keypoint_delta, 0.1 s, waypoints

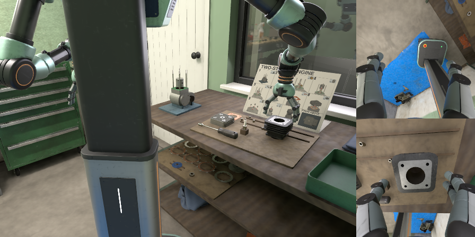R 446 418 989, 0 100 0, 72 0 -69, 118, tips 0 -68 146, 12 67 146, -12 67 146. L -411 339 1001, 0 100 0, 100 0 -9, 126, tips 0 75 145, 12 -74 147, -12 -74 147. Base. Camera 540, -1 40 92, 100 2 0

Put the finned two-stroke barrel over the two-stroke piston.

R503542501503499498496501504t500500500i500501500m500500500 L500500498501499503501500503 B500500500
